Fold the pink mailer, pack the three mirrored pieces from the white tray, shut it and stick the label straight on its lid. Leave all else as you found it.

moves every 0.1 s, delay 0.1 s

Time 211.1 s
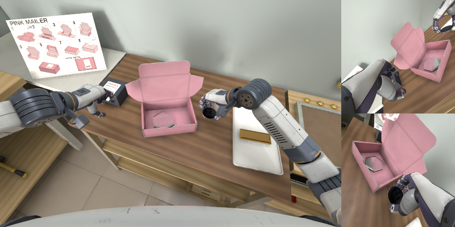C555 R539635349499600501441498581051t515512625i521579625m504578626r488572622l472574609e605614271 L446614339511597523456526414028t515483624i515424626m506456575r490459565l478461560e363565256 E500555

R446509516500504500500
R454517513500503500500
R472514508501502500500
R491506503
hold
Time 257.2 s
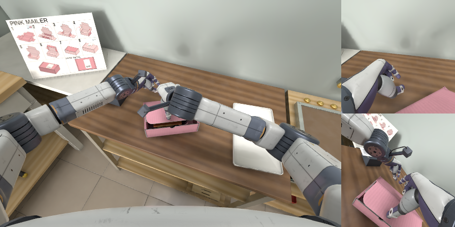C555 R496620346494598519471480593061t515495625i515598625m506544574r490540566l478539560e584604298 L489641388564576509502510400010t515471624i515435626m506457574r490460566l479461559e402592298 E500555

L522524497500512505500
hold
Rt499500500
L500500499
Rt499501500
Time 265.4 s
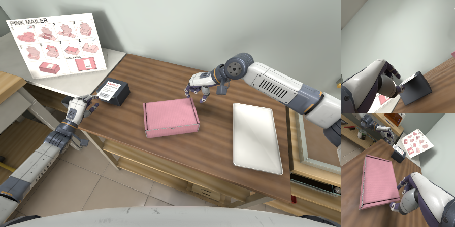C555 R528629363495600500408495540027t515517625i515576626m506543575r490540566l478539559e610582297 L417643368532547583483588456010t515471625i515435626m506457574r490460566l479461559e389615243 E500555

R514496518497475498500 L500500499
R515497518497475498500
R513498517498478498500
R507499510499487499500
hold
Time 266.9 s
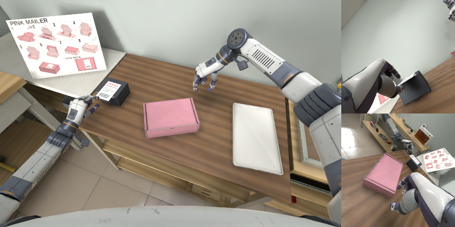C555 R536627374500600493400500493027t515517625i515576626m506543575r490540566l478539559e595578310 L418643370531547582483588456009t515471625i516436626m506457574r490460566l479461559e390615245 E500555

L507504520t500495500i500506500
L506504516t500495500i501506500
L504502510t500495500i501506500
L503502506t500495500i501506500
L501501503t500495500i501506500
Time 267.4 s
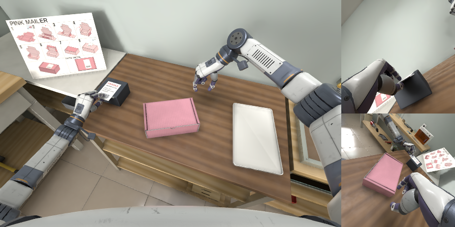C555 R536627374500600493400500493027t515517625i515576626m506543575r490540566l478539559e595578309 L421645377531547582483588456000t515463625i516445626m506457574r490460566l479461559e393617252 E500555

Lt499495500i500505499
Lt500498499
Lt500495498i500506498m500500499r500500499l500500499
Lm501500497r500500497l501499498
Li501504499
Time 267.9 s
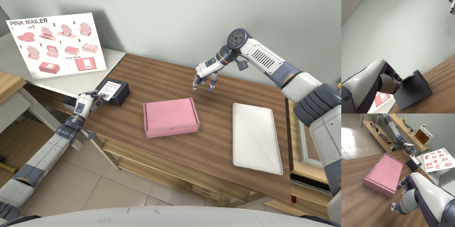C555 R536627374500600493400500493027t515517625i515576626m506543575r490540566l478539559e595578309 L421645378531547583483588456000t515462625i517448626m506457573r490460565l478461559e393617253 E500555

Lm500500497r500500497l501499498
hold
Lm500500498r500499498l500500498
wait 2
L500497500
L500492500
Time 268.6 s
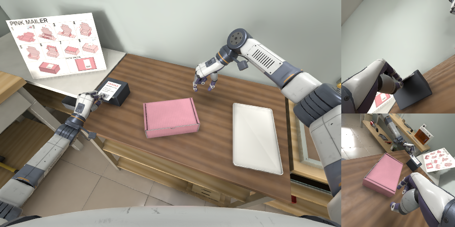C555 R536627374500600493400500493027t515517625i515576626m506543575r490540566l478539559e595578309 L421645378531547583483588456000t515461625i517448626m506457569r490459561l479460555e393617253 E500555

L500488501
L501484502
L501478503
L502473504
L502469505
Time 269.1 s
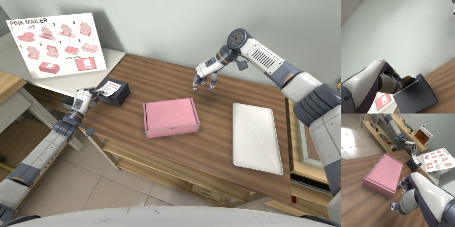C555 R536627374500600493400500493027t515517625i515576626m506543575r490540566l478539559e595578309 L421637379531547582483588456000t515460624i517449626m506457569r490459561l479460555e390614252 E500555

L502467505
L501467503
L501472500
L500483499
L500494500
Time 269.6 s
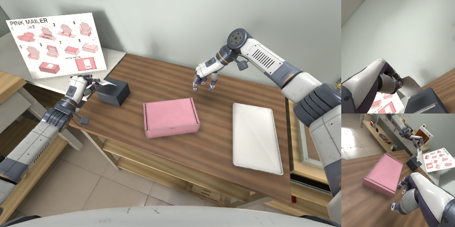C555 R536627374500600493400500493027t515517625i515576626m506543575r490540566l478539559e595578309 L422622381531547582483588456000t515460624i517449626m506457569r490459561l479460555e386610252 E500555

Lt501496499
hold
hold
Le497497501
Le493493503
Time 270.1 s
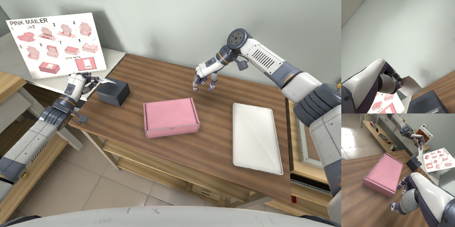C555 R536627374500600493400500493027t515517625i515576626m506543575r490540566l478539559e595578309 L422620381531547582483588456000t515460624i517448626m506457569r490459561l479460555e385609252 E500555

Le491490504
Le491489504
Le491488505
Le490487505
Le490486506
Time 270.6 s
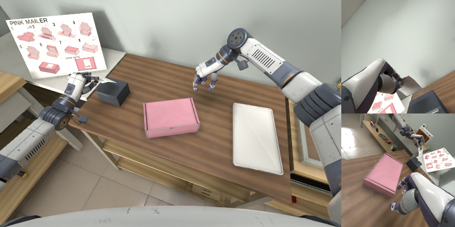C555 R536627374500600493400500493027t515517625i515576626m506543575r490540566l478539559e595578309 L422620381531547582483588456000t515460624i517448626m506457569r490459561l479460555e381604254 E500555

Le490484507
Le491484507
Le491484508
Le491483509
Le492482510
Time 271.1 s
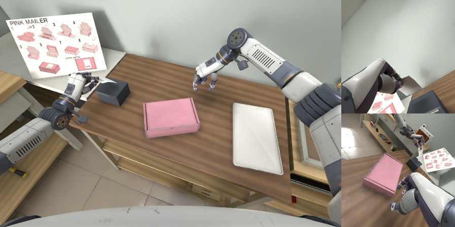C555 R536627374500600493400500493027t515517625i515576626m506543575r490540566l478539559e595578309 L422620381531547583483588456000t515460624i517448626m506457569r490459561l479460555e376596257 E500555

Lt502496499e493482510
Le494482510
L503500499e495485509
L519500493500497499500e500499502
L536500487500493498500e507516495
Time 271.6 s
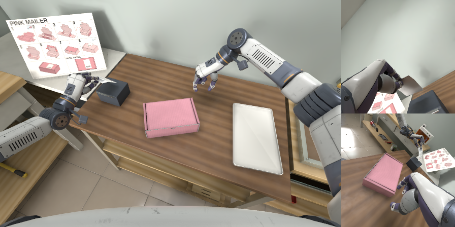C555 R536627374500600493400500493027t515517625i515576626m506543575r490540566l478539559e595578309 L422620380531547583483588456000t516460624i517448626m506457569r490459561l479460555e372587262 E500555

L545500483500491498500e512525493
L546499483500491499500e515526497
L546499484500491499500
L546500484499491498500
L545500484499491498500
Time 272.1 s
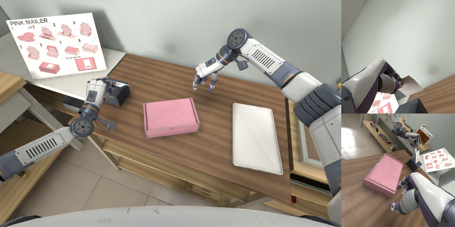C555 R536627374500600493400500493027t515517625i515576626m506543575r490540566l478539559e595578309 L444620373520546586493589454000t516460624i517448626m506457569r490459561l479460555e379599261 E500555

L545500484500492499500
R500500500 L546499484500492499500
L545499484500491499500
L545500484500491499500e542530507
L546501484500491498500e546528507
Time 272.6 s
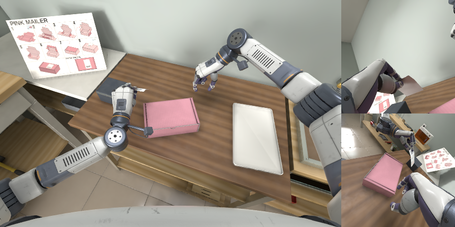C555 R536627374500600493400500493027t515517625i515576626m506543575r490540566l478539559e595578309 L468619364507547588503588453000t516460624i517448626m506457569r490459561l479460555e396615263 E500555

L546504484500491498500
L545508484500491498500
L544511485500492499500
L544512485500492499500e551515500
L543513485500492498500e550509504
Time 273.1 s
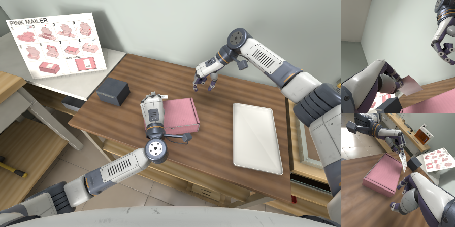C555 R536627374500600493400500493027t515517625i515576626m506543575r490540566l478539559e595578309 L492622355494547588513588454000t516460624i517448626m506457569r490459561l479460555e423629264 E500555

L541512486500492498500e548506502
L525507491500495499500
L509503496
hold
hold
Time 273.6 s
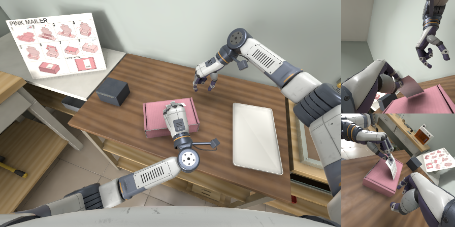C555 R536627374500600493400500493027t515517625i515576626m506543575r490540566l478539559e594578309 L507627349486547587520588456000t516460624i517448626m506457569r490459561l479460555e441632265 E500555

hold
hold
hold
hold
L500500500
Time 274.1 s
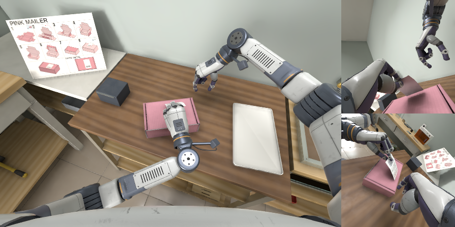C555 R536627374500600493400500493027t515517625i515576626m506543575r490540566l478539559e595578309 L507627349486547587520588456000t516460624i517448626m506457569r490459561l479460555e441632265 E500555

hold
hold
R489503499500499500500 L501502503500501501500
R478506498500498500500e488501506 L500504505500502501500
R473508498500498500500e485501508 L499505505
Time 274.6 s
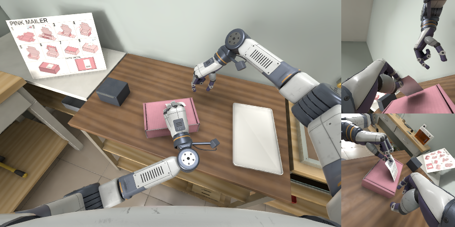C555 R533628373500600493400500492027t515517625i515576626m506543575r490540566l478539559e593578310 L507627350487547587519588456000t516460624i517448626m506457569r490459561l479460555e441632265 E500555

R473508499500498500500 L499505501500501500500
R473508498500498501500 L501509495
R474508498500498501500 L502514489
R475508498500498500500 L502517488
R475509497500498500500 L501519490
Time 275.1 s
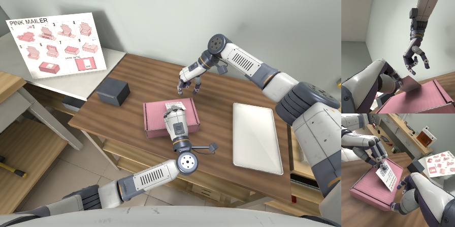C555 R518632372500600493401499488027t515517625i515576626m506543575r490540566l478539559e583581313 L508633348488547588518588456000t516460624i517448626m506457569r490459561l479460555e440632263 E500555

R475511497500498500500 L501518493
R476512497 L501517495
R477514496 L501510497
R479514496
R487509497 L500500500
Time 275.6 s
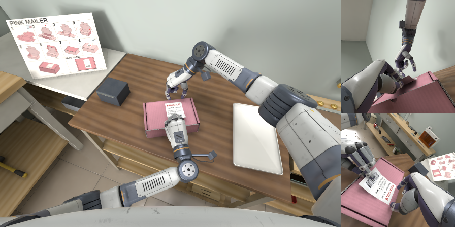C555 R506638371500600493401499486027t515517625i515576626m506543575r490540566l478539559e575583314 L508640345488547588518588456000t516460624i517448626m506457569r490459561l479460555e441633260 E500555

hold
R501500500
hold
hold
hold
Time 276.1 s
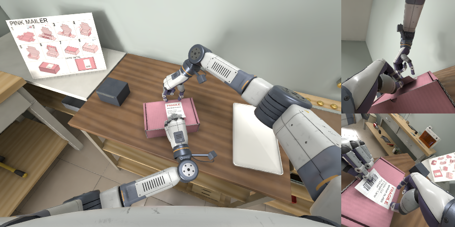C555 R504640370500600493401499486027t515517625i515576626m506543575r490540566l478539559e573584314 L508640345488547588518588456000t516460624i517448626m506457569r490459561l479460555e441633260 E500555

hold
R500499500
hold
hold
hold
R501505497e504500499
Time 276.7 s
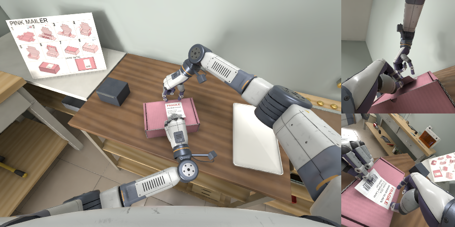C555 R504639370500600493401499486027t515517625i515576626m506543575r490540566l478539559e573584314 L508640345488547588518588456000t516460624i517448626m506457569r490459561l479460555e441633260 E500555

R502509495500501500500
R502509496
R500506498
R500505500
R499505500
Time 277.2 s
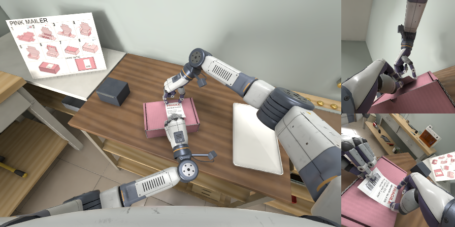C555 R505643369500600493401499487027t515517625i515576626m506543575r490540566l478539559e575586314 L508640345488547588518588456000t516460624i517448626m506457569r490459561l479460555e441633260 E500555

R500503500
hold
hold
L500498500t501497499i500502499e498499504
R500503500 L499497501t500499500i500501500
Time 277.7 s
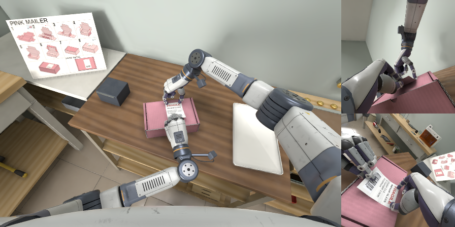C555 R504643369500600493401499487027t515517624i515576626m506543575r490540566l478539559e574586314 L508640345488547588518588456000t516460624i517448626m506457569r490459561l479460555e441633261 E500555

Rt499500500 L499496502t500501500i500499500
L499497502t500503500i500496501
L499497502t500504500i499493501
Rt499501500 L499497502t500516499i498478499m500500502r500500502l500500502
L499497502t499528498i498473500m500500504
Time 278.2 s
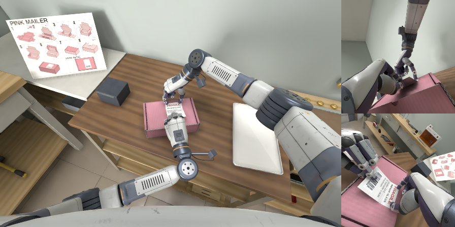C555 R504643369500600493401499487027t515517624i515576626m506543575r490540566l478539559e574586314 L508638346488547588518588456000t516464625i517449626m506457569r490459561l479460555e440632262 E500555

L499498502t499528497i498475499m500500504
L500497502t499522497i499489500r500500502l500500502
Rt498501500i501501499 L500497500i500498500m500500502r500500502
L500498499t499510498r500500502
L500499499t499507499r500500502l501500501
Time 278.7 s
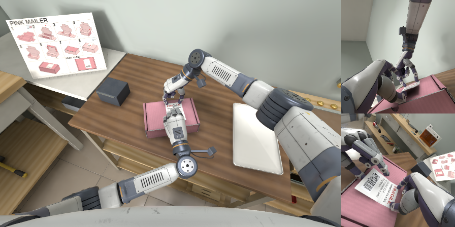C555 R504643369500600493401499487027t516517624i515576625m506543575r490540566l478539559e575586314 L507636348488546588518588456037t516491623i515422626m506457574r490459564l478460558e440632263 E500555

Rt497501500 L501499500t499504499
Ri499500501 L500498500t499502500r500501501
L500497501t499499500l500501501
Lt500497500
Ri500499500 L500499502t499496500
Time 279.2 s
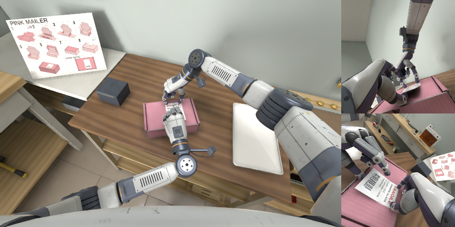C555 R504643369500600493401499487027t515518624i515577625m506543575r490540566l478539559e574586314 L507635348488547588518588456039t515494622i515422626m506457574r490460566l479461559e440632263 E500555

Rt497500500 L499499501t500497500
L500499498t499497501
L500500495t499497501
L502499490t499496501
L502498484t499496500
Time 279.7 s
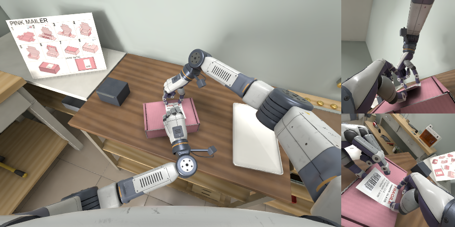C555 R504643369500600493401499487027t515518624i515576626m506543575r490540566l478539559e574586314 L507634347488547588518588456034t516489623i515422626m506457574r490460566l478461560e440632263 E500555

L503496479t499496500
L504496478
Rt497498500 L503498486t499498500
hold
hold
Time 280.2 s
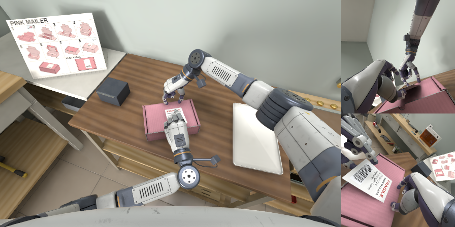C554 R504643369500600493401499487026t514519624i515576625m506543575r490540566l478539559e574586314 L508633339488547588518588456030t515484624i515422626m506457574r490460566l478461560e439634258 E500555

L500500501
Rt498498500 Lt500501500
hold
Rt498497500 Lt501501501
L500501501t501501501
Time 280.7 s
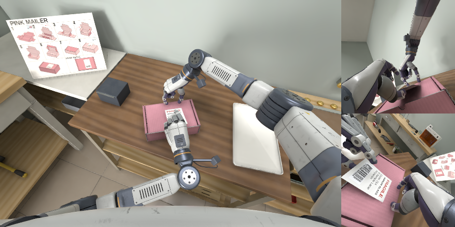C554 R504643369500600493401499487026t514518624i515576625m506543575r490540566l478539559e574586314 L508633338488547588518588456030t514484624i515422626m506457574r490460566l478461560e440634258 E500555

Rt499497500
hold
hold
Rt499497500 L500501503t500501500
L500502506e500498506
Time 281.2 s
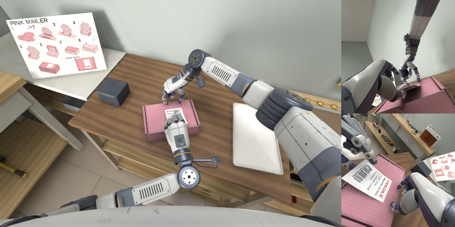C555 R504643369500600493401499487026t515518624i515576625m506543575r490540566l478539559e574586314 L508633338488547588518588456031t515485625i515422626m506457574r490460566l478461560e440634257 E500555

L500503508
L500504508
Rt499497501 L500504507
L500503507
L500503506
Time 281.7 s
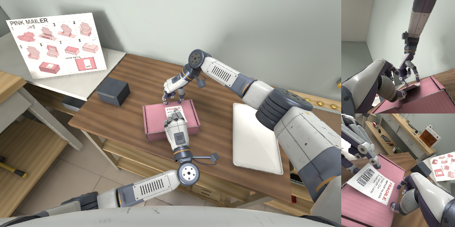C555 R504643369500600493401499487027t515518624i515576625m506543575r490540566l478539559e574586314 L508635342488547588518588456032t515486624i515422626m506457574r490460566l478461560e440633260 E500555

Rt499496500 L500502505
L500501503t501501500
hold
hold
Lt501500500
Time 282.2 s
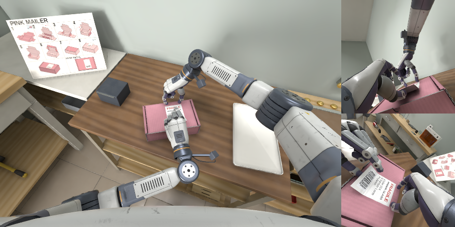C555 R504643369500600493401499487027t515518624i515576625m506543575r490540566l478539559e574586314 L508635343488547588518588456032t515487624i515422626m506457574r490460566l478461560e440633261 E500555

R500500500500499500500
R499495500500496499500
R498492494500496499500
R500494483500498499500t501502500
R503501480t501503500 Lt501499500
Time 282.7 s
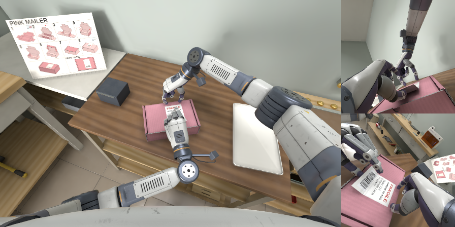C555 R504641368501600493401500483030t514514624i515576625m506543575r490540566l478539559e574585314 L508635343488547588518588456032t515487624i515422626m506457574r490460566l478461560e440633260 E500555

R504506487 L501500500
R502508495
R500507499
R499505500
hold
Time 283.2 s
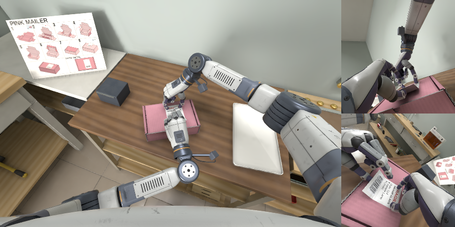C555 R505643362502600493402501483027t515517624i515575625m506543575r490540566l478539559e579587312 L508635343488547588518588456031t515486624i515422626m506457574r490460566l478461560e440633260 E500555

R500500499
R500495499
R502493491i500501500
R504494477e522499493
R505500474
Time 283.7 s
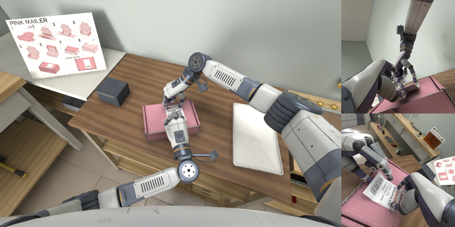C555 R505642360502600493402501483027t515517624i515576625m506543575r490540566l478539559e581587311 L508635343488547588518588456031t516486624i515422626m506457574r490460566l478461560e440633260 E500555

R504505484 Lt499500500
R501508495
R499508500
R499507500
R501505500
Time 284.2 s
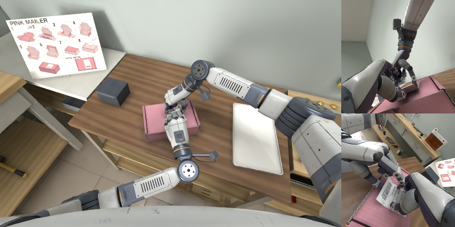C555 R506644353502600493402501483027t515517624i515575625m506543575r490540566l478539559e587588308 L508636343488547588518588456032t515486625i515422626m506457574r490460566l478461560e440633260 E500555

hold
Lt500498500
Lt500498500
Rt501500500
Ri500502500
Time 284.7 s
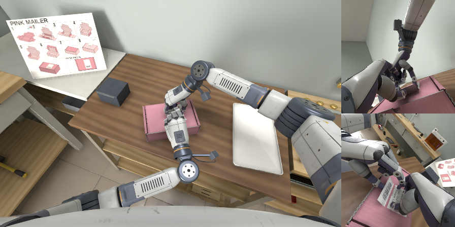C555 R506644353502600493402500483026t514518624i515575625m506543575r490540566l478539559e587589308 L508635344488547588518588456031t515485625i515422626m506457574r490460566l478461560e440633261 E500555

L500500500
Ri499502501 L500500498
L500500497
L501500496
L501500496
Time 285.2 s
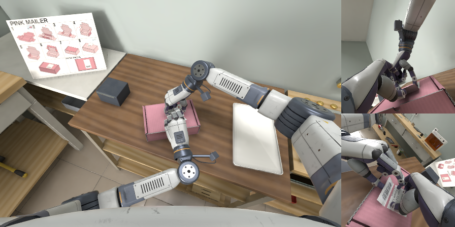C555 R506644353502600493402500482026t515518624i515575626m506543575r490540566l478539559e587589308 L508635343488547588518588456030t515485625i515422626m506457574r490460566l478461560e440633260 E500555

Ri500503500 L501500497
L500500497
L501500496
hold
Rt499500500 L500500499
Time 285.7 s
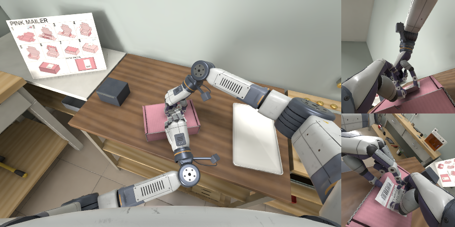C555 R506644353501600493402500483026t515518624i515576625m506543575r490540566l478539559e587589308 L509635340488547588518588456030t515485625i515422626m506457574r490460566l478461560e440633259 E500555

hold
hold
Ri499503500
R500504500500500500500 L499498491
R500503499 L496493473e491503487
R501500498500500501500i500503501 L489488462e483503482
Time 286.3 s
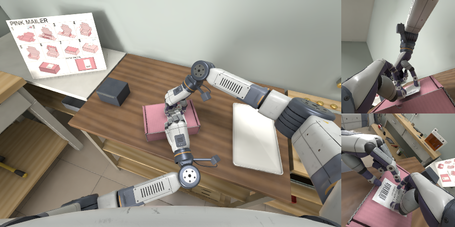C555 R506644353501600493402500483027t515518624i515576625m506543575r490540566l478539559e587589308 L509635338488547588518588456030t515485625i515422626m506457574r490460566l478461560e440634257 E500555

R501494498t500499501 L478486463e475501480
R503491490499501500500i501500500 L470486468e468498480
R505493477500502500500i500498499 L466485473e464495482
R506500473500502500500t500501500 L464485474e463492483
R504505482500502500500i500498500 L463485474e462490483
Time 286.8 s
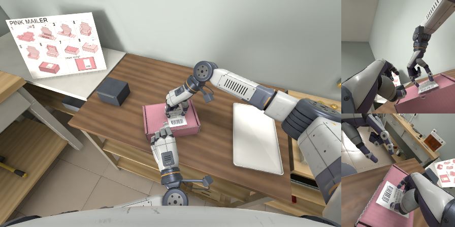C555 R508641348500600493401499484029t514517625i515578626m506543575r490540566l478539559e593589306 L497627320488547587518588455030t515485625i515422626m506457574r490460566l478461560e426633247 E500555

R501509493 L463485475e462487483
R500509499 L462486476e462485483
R500507500 L471489481e470487487
L487495491
R501499501 L498499498
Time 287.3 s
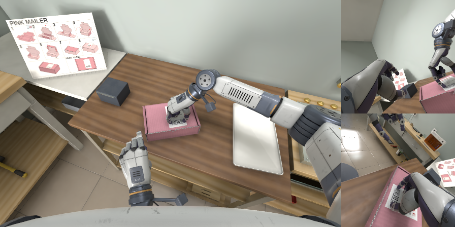C555 R509644343500600493401499486027t515517625i515576626m506543575r490540566l478539559e596590303 L478620307488547588518588455030t515485625i515422626m506457574r490460566l478461560e406626239 E500555

R500490503499501500500t501501500
R499485503
R499490501500500500500
hold
hold
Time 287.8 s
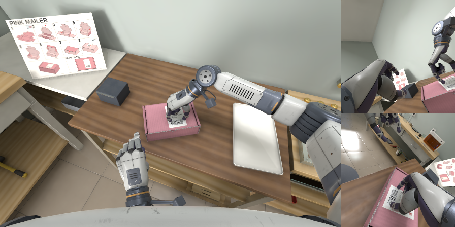C555 R508640344501600493401500487027t515518625i515576626m506543575r490540566l478539559e596588304 L477619306488547588518588456030t515485625i515422626m506457574r490460566l478461560e405626238 E500555

hold
L500500501
hold
L499500500
hold
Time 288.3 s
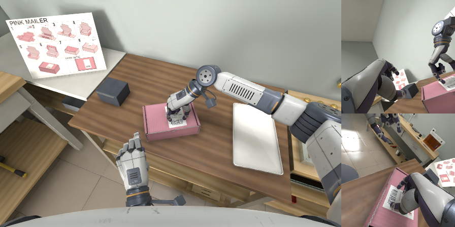C555 R508640344501600493401500486027t515518625i515576626m506543575r490540566l478539559e596588304 L477619307488547588518588456030t515485625i515422626m506457574r490460566l478461560e405626238 E500555

hold
hold
R497500517500499500500
R493500534500498500500
R491502541500497500500
R492505537
